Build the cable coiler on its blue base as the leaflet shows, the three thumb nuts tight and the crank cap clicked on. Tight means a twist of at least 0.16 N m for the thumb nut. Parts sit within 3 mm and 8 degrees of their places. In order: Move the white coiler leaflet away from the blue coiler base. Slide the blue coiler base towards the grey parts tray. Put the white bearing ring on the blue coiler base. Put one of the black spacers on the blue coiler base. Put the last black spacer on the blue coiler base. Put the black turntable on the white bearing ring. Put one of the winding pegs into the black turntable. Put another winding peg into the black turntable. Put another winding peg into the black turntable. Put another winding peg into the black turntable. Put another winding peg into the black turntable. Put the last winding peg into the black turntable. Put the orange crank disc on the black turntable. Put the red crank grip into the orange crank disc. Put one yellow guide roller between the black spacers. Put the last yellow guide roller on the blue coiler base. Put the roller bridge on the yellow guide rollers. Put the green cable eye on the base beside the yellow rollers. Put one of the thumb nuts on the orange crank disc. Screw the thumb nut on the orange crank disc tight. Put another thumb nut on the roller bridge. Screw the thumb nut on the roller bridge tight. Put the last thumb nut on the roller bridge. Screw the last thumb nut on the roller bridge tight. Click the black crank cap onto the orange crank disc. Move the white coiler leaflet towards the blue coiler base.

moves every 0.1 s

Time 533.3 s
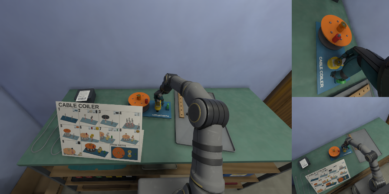C542 R526642394515597479444526578029t513511605i512570605m505537562e548569311

R501500500i500495500
hold
R502500500
R505499501i501496500
R510499502i501495500
R514500501
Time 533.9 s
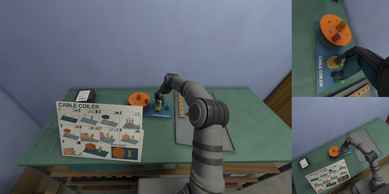C542 R527642395515597479443526578029t513511605i513570605m505537562e549569311

R516500498i500494500
R515500494i500493500
R512500490
R508500487i501493500
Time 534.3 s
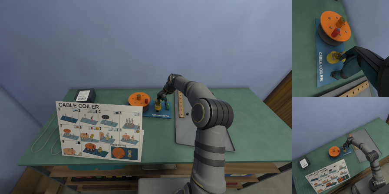C542 R532642393515597479444526579028t513511605i512567605m505537562e551568310

R504500485
R499500484
R494500485
R489500488
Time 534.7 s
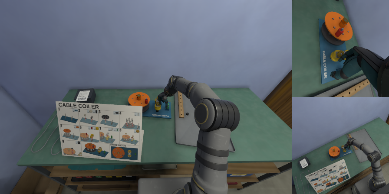C542 R532642389515597479444526579025t513511605i513562605m505537562e551565307

R486500491i501501500
R484500496i500503500
R485499501i500504500
R487500506i500505500
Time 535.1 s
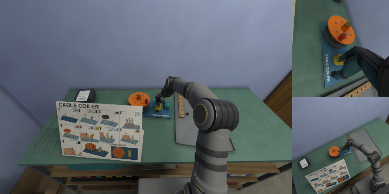C542 R527642388515597479444526578024t513512605i513560605m505537562e550564306

R489500510i500507500
R492500513i499509500
R497500515i499510501
R502500516i498510501
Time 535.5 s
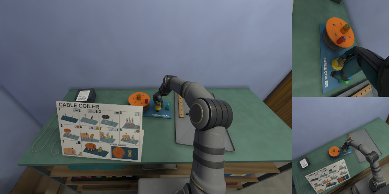C542 R525642391515596479443526578026t513512605i514565605m505537562e548566309

R508500516i498509500
R512500513
R515500510i498502499
R513499508i499499500
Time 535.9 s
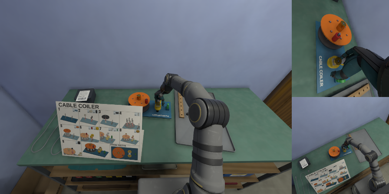C542 R528642395515596479443526578030t513512605i512573605m505537562e549569311

R511500507500500501500i499497500
R506500505502499502500i500496501
R501501502503497503500i501496501
R496501500507494505500i501497500
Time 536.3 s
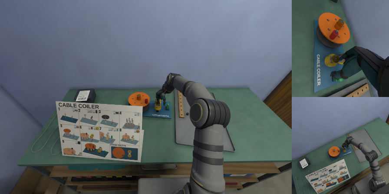C542 R529643396514597481442524578028t513511605i512568606m505537562e550570312

R493502499510492508500
R491503499512489510500
R491504499513489511500
R492504500511491510500
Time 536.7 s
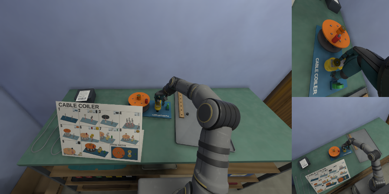C542 R526644396505600494432508573028t513511605i512567605m505537562e555569310

R494502500508493508500
hold
hold
R500500500
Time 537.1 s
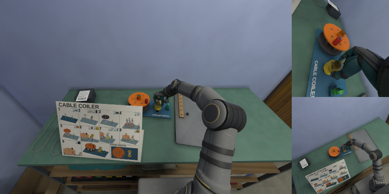C542 R525644397500600499428501570028t513511605i512567605m505537562e559569309

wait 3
Rt500502500i500497500
R500500500t500504500i500495500
Rt500505500i500495500
Rt500505500i500495500
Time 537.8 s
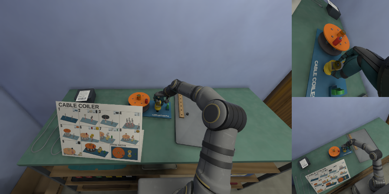C542 R525644397500600500428500570022t513515605i513563605m505537562e559569309

R500500500t500505500i500495500
Rt500505500i500495500
Rt500505500i500495500
Rt500505500i500495500
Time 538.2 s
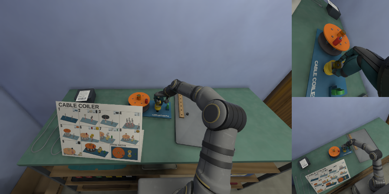C542 R525644397500600500428500570015t513520605i513558605m505537562e559570309

Rt500505500i500495500
Rt500505500i500500499
Rt500506498i501493498
Rt501517494i503482494m500500498
R500500500t503526489i505473489m500500497
Rt503528488i505472488
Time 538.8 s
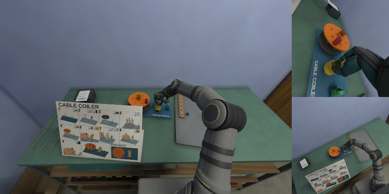C542 R525645397500600499428500570009t513524604i513555605m505537561e559570309

Rm500500497
hold
Rm500500497
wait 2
Rt502527488m500500498
R500499500500501500500
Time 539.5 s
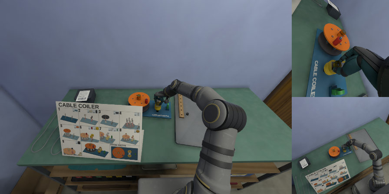C542 R525645397500600500428500570009t513525604i513555605m505537556e559570309

R500499500500505500500
R500499500500510500500m500500498
R500499500500515500500
R500499500500518500500
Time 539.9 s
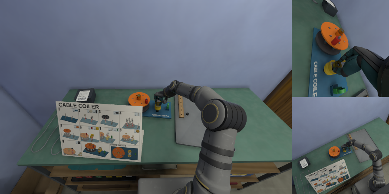C542 R525645397500600499436500577009t512524604i513555605m505537553e558568308

R500499500500520500500
R500500500500520500500
R501500500500521500500
R501499500500521500500
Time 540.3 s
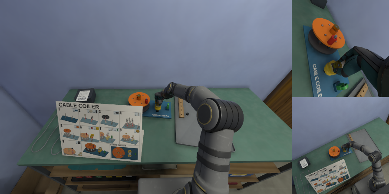C542 R524645397500600499454500589008t509524604i513554605m505537553e552564306

R501499500500521500500
R501499500500521500500t508527489m500501499
R501499500500521500500
R502499500500521499500t510527489
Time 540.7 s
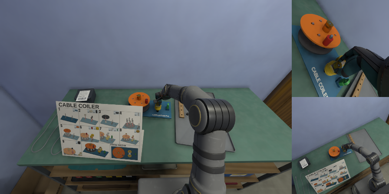C542 R524645397499600499472501596009t508525604i513554605m505538553e545562303

R502499500500522499500
R502499500500522499500
R502499500500522500500t511528488
R502499500500521500500
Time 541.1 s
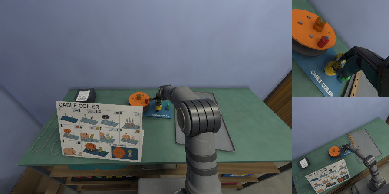C542 R525645397499600499498501600008t507525604i514554605m505538552e536561302

R502499500500517500500
R502499499500513499500t513528488
R502499499500510499500
R502499499500509499500t515528488
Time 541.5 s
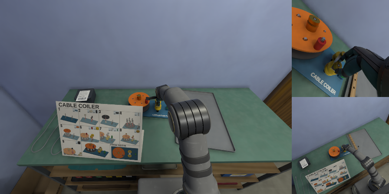C542 R525645397500600500511500599008t506525603i514554605m505538552e530561301

R502499499500508500500
R502499499500508500500
R502499499500508500500t517528487
R501499499500508500500
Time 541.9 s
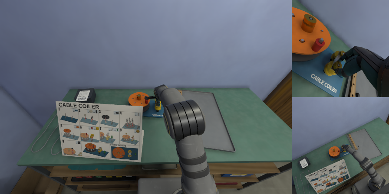C542 R525645397500600500519500598008t507525604i514554605m505538552e527562300

R501499499500508500500
R501500499500508500500
R501500499499508500500
R501499500500499500500
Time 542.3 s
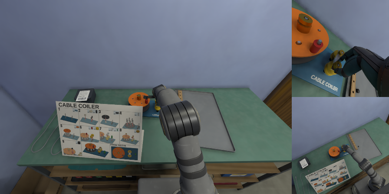C542 R525645397500600500526500596009t508524604i514554605m505538552e524563300

Rt517529487
hold
hold
hold
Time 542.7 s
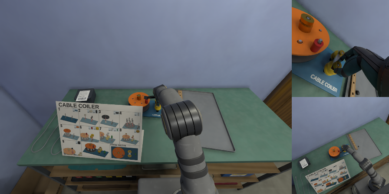C542 R525645397500600500522500597009t509524604i514554605m505538552e526562300

Rt512522492i502481493
Rt504506499i500494499
Rt500499500i500501500
Rt500499500i500501500
Rt501498500i500502500
Rt501498500i500502500
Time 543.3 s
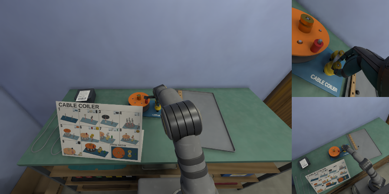C542 R525644397500600500523500597013t509521604i514557606m505538552e525562300

Rt502493500i500506500m500499502
Rt502491500i499509500m500499505
Rt503494500i499507500m500498506
Ri499503500m500499506
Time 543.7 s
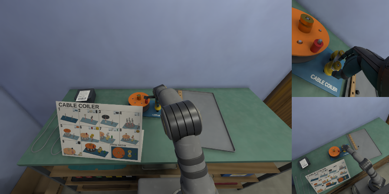C542 R525644397500600500523500597023t511514604i514564606m505536557e525562300

Rm500500505
Rm500501504
R501498500
R501493500
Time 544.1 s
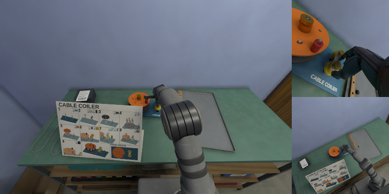C542 R525644397500600500523500597024t512514604i513565606m505537562e525562300

R503487499500499501500
R512479498500497502500
R525475496501495504500
R544481494501493505500
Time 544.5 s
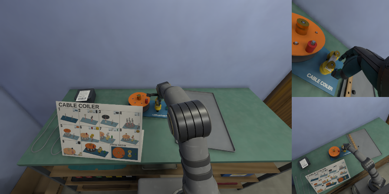C542 R529638396497600501520500598024t512514604i513565606m505537562e529560298

R559490492501493505500
R568501491500493505500
R571509491501493504500
R572514490501494504500
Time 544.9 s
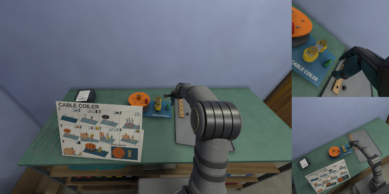C542 R546638394493600501513500599024t512514604i513565606m505537562e543557297

R572519490501494504500
R572522490500494505500
R570525491500494505500
R563526492500494505500
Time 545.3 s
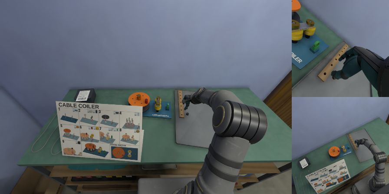C542 R570646390487599500506501600024t512514604i513565606m505537562e558560298

R553527493501494505500
R537524495501494504500
R523519496501495503500
R511512498
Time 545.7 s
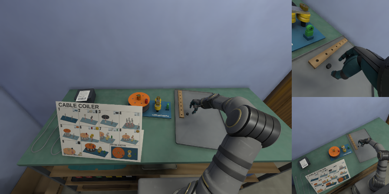C542 R581653389483599500500500600024t512514604i513565606m505537562e570566299

hold
hold
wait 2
R498502501t501503501i500496500
R496505502t501503500
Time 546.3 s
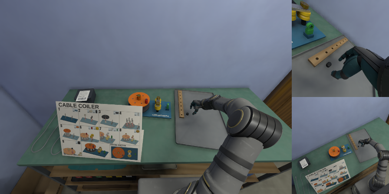C542 R582654388483599500499500600024t512514604i513565606m505537562e572567299

R492511504t501513498i501487497m500500498
R490516506t500501500i500498500m500500501
R489521506t501510498i501490498m500500499
R490522505499499500500t499497501i499505501m500500501
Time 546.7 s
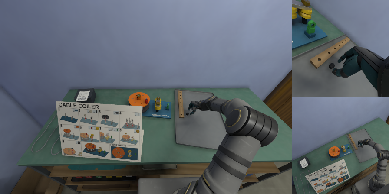C542 R579658390483598500499500600013t513521604i514556605m505537562e573569301

R493519503
R496515502t499495501
R498509501500500500500
hold
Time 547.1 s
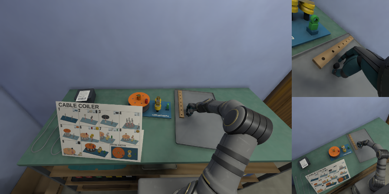C542 R577664391483598499498501600017t512519604i513560605m505537562e574572303

R500501500
hold
hold
Rt500506500i500496500
hold
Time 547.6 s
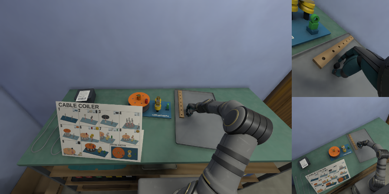C542 R577664391483598499498501600015t512521605i513559605m505537562e574572303

Ri500496500
Rt500504500i500495500
Rt500504500
Rt500504500i500495500
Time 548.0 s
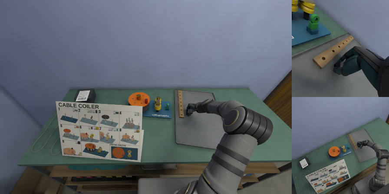C542 R577664391483598499498501600007t513525605i513554605m505537562e574572303

Rt500504500i500495500
Rt500502499i500498499
Rt501506498i501495498m500500499
Rt501510497i502491497m500500497
R500497500t501511497i502490497
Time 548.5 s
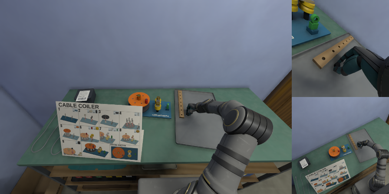C542 R577664391483598499498501600005t513527604i513553605m505537561e574572303

R500493500m500500497
R496484501500499500500t501508498i501492498m500500497
R489474502500498500500t501505499i500495499
R476465503500497500500m500500497
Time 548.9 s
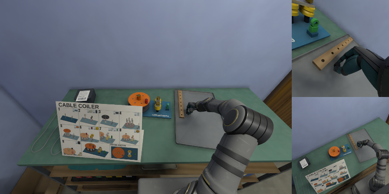C542 R577661391483599499498501600004t513528604i514552605m505537558e572570302

R462461504500496501500
R451460505500496500500m500500498
R444461506500496500500
R440462506500497500500
